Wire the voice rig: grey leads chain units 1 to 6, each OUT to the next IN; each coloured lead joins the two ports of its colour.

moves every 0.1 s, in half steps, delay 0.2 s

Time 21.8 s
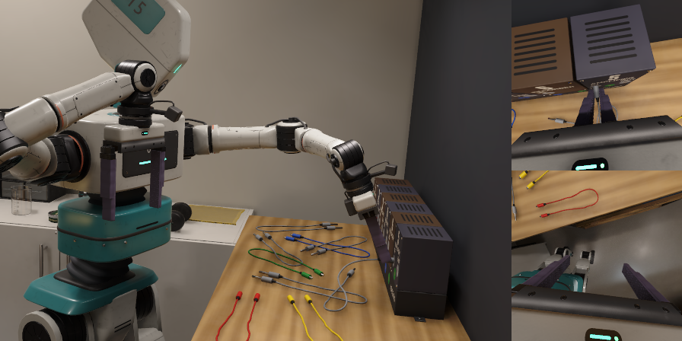C510 R443575552500600500450500413128e396536501 L585609606541591496489500401013e529547677

hold
L512498500
L498500501
L496500501
hold
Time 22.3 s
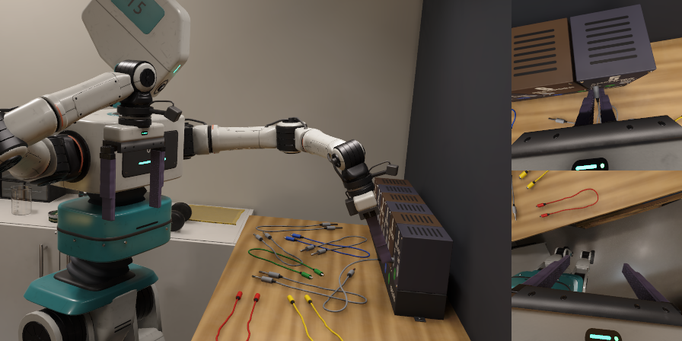C510 R444575552500600500450500413128e396536501 L585609606543590496489500401012e529547679

hold
hold
L496498501500500500510
hold
hold
hold
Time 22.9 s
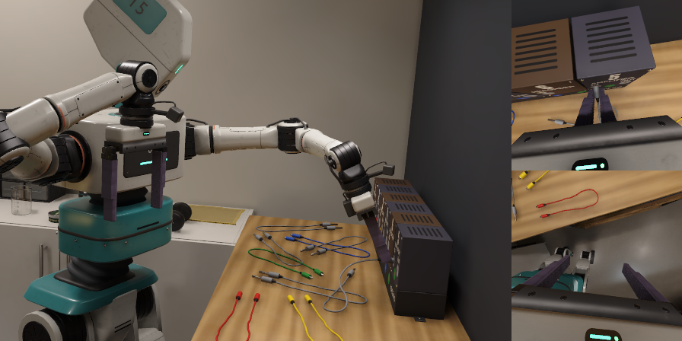C510 R444575552500600500450500413128e396536501 L585609606544590495489500401013e529547680

L497498499
L491490501501498502500
L479476504501496502500e498482504
L460458519500484500500e496470512
L449450538501468502500e494466516
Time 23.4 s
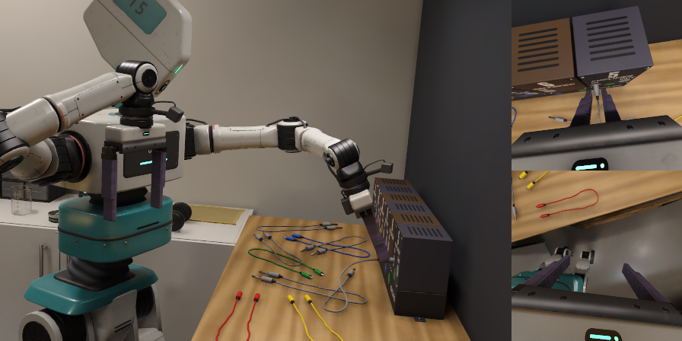C510 R444575552500600500450500413128e396536501 L582606606544590496491500400022e529545680

L459464562499448506500
L476484580497430507500
L486498588498422508500
L491504589498422508500
L491512585497422507500
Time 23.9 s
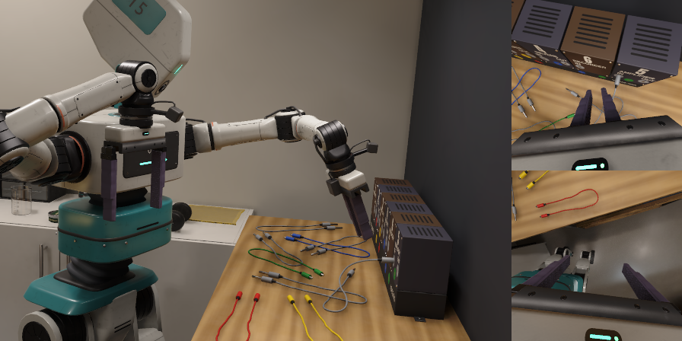C510 R444575552500600500450500413128e396536501 L573599624537592516542499409022e528540685

L492524579498424504500
L496546560498434504500
L496564538497446502500
L498556518498464501500
L501536504498482501500
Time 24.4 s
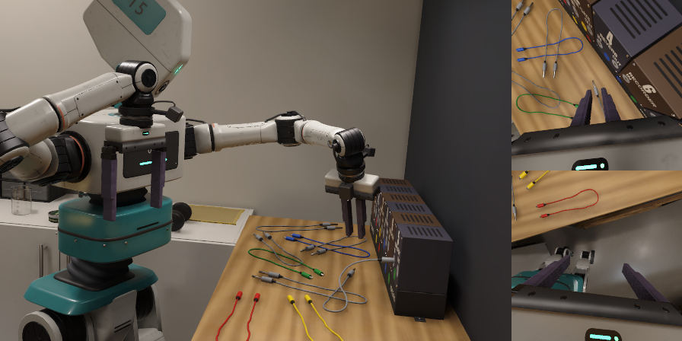C510 R444575552500600500450500413128e396536501 L572608642516594531589500454022e528546689

L500516500
L500504500
L500500500500500500500
hold
hold
L499514498
